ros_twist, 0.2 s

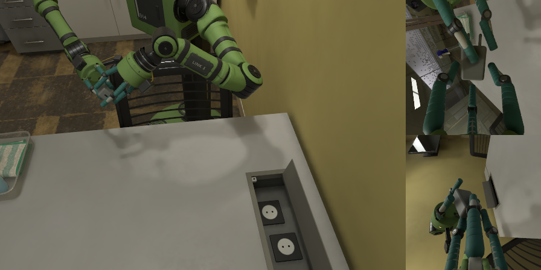R 490 188 996, 25 97 -6, 46 -17 -87, 35. L 516 224 1018, 66 -46 -59, -62 11 -78, 62. Camera 812 835 1578, -48 -42 -77, -63 77 -3

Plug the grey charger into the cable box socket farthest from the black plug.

right_twist: {linear: {x: 0.025, y: -0.005, z: -0.013}, angular: {x: 0.18, y: -0.37, z: 0.47}}
right_gripper: {position: 0.025}
left_twist: {linear: {x: 0.007, y: -0.004, z: -0.006}, angular: {x: -0.18, y: 0.34, z: -0.49}}
left_gripper: {position: 0.062}
